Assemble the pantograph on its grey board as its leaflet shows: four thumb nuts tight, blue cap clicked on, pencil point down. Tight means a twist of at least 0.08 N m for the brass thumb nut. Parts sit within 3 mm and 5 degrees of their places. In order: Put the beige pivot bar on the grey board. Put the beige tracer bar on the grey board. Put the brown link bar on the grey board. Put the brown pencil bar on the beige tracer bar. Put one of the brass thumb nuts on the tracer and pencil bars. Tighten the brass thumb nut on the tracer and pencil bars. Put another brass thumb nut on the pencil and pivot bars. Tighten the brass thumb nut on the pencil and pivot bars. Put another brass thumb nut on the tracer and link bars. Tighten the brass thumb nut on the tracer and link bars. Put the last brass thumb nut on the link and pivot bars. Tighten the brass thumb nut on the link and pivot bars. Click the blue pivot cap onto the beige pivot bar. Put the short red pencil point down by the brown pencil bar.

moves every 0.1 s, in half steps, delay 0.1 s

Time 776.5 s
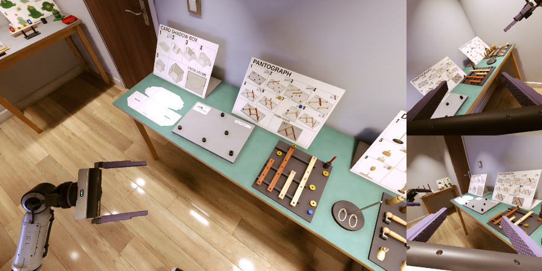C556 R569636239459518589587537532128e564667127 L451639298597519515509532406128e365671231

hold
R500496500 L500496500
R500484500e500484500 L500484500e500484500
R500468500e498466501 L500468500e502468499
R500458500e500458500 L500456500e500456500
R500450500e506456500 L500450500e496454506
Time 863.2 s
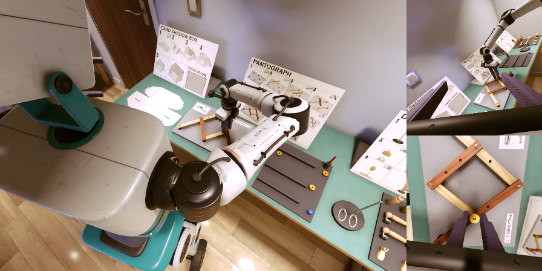C556 R519699390500600500564500577029e550601329 L403613392596519519512532406128e321645322

hold
hold
R500498500500468500500
R500500500500434500500
R500500500500412500500e503496497
R502500499501398502500
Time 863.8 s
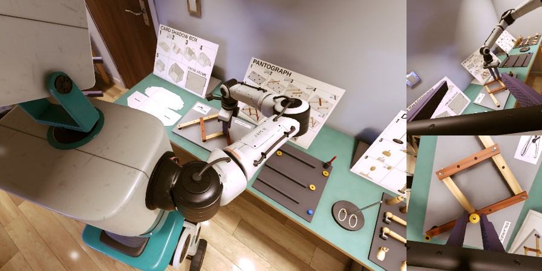C556 R519699390500600500535500594029e550602328 L403613391596519519512532406128e321645322

R500500500500394500500e500496500
R500500500500392500500
R500500500500392500500
R500502500500392500500e499498503
R500500500500392500500
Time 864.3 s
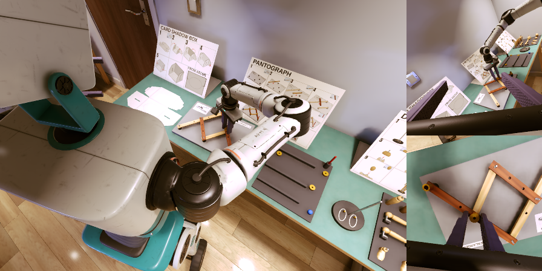C556 R519698390500600500438500578029e551601328 L403613392596519519512532406128e320646322

R500498500500392500500
R500500500500392500500e500498500
R500502500499392498500
R500500500499392498500
R500500500500392500500e500496500
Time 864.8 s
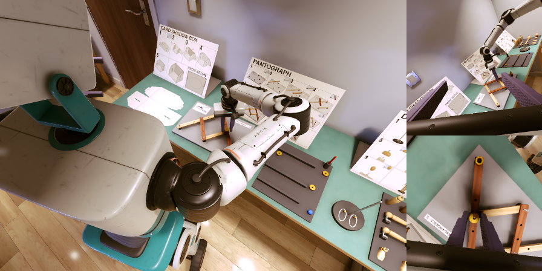C556 R519698390500600500403500475029e550601329 L403613392596519519512532406128e320646322

R500500500500392500500
R500498500500392500500
R500500500500392500500e500498500
R500500500500394500500
R500500500500394500500
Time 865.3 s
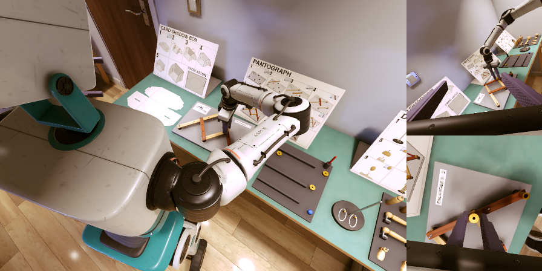C556 R519698390500600500463500407029e550601329 L403613392596519519512532406128e320646322

R500500500500392500500e500498500
R500500500500392500500
R500500500500392500500
R500500500500392500500e500496500
R500500500500392500500
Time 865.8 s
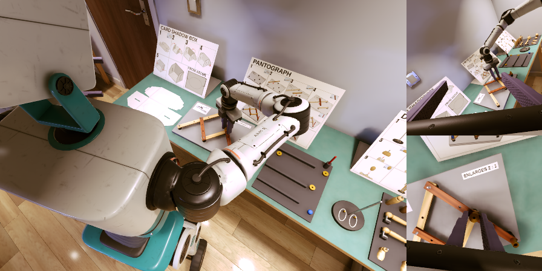C556 R519698390500600500561500421029e550601329 L403613392596519519512532406128e320646322

R500500500500392500500
R502500499500396500500e500498500
R500500500501416502500
R498500501501440502500
R500502500500468500500
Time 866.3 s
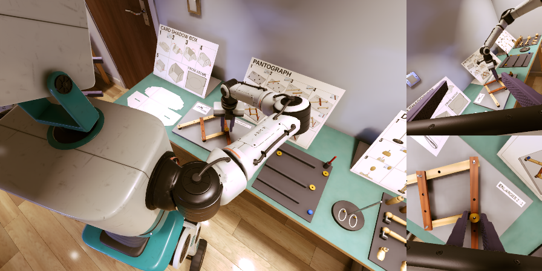C556 R519698390500600500600500500029e550600329 L403613391596519519512532406128e321645322

hold
R500500500
R500500500500500500487
hold
hold
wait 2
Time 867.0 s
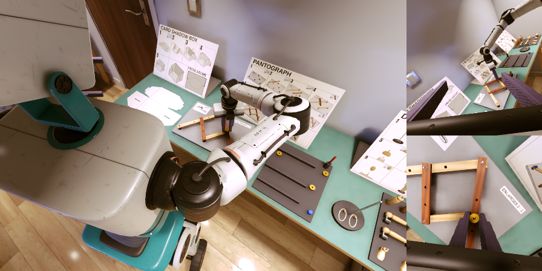C556 R519699390500600500600500510022e550600329 L403613392596519519512532406128e321645322

hold
R500500500500506500500
R500500500500540500492
R500500500500576500500e499496503
R500500500500596500500
R500500500500604500500
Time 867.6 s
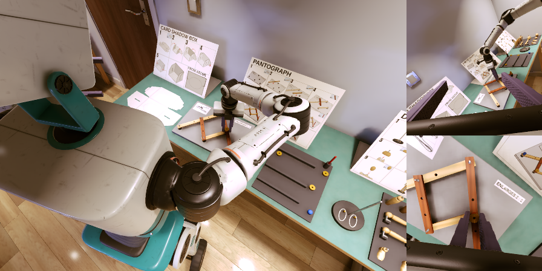C556 R519699390500600500598500479022e550600329 L403613391596519519512532406128e321645322

R500500500500608500500e499498503
R500500500500608500500
R500500500500608500500
R500500500500608500500e500502500
R500500500500608500500
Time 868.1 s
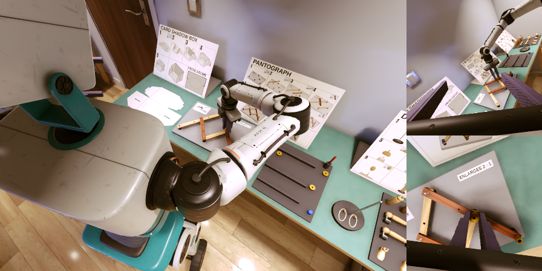C556 R519699390500600500533500405022e550601329 L403613392596519519512532406128e320646322

R500500500500608500500e499498503
R500500500500608500500
R500500500500608500500
R500500500500608500500e500500500
R500500500500608500500
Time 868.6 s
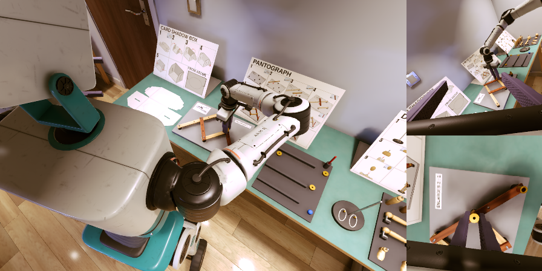C556 R519699390500600500435500424022e551601328 L403613392596519519512532406128e320646322

R500500500500608500500e500498500
R500500500500608500500
R500500500500606500500
R500500500500608500500e500498500
R500500500500608500500
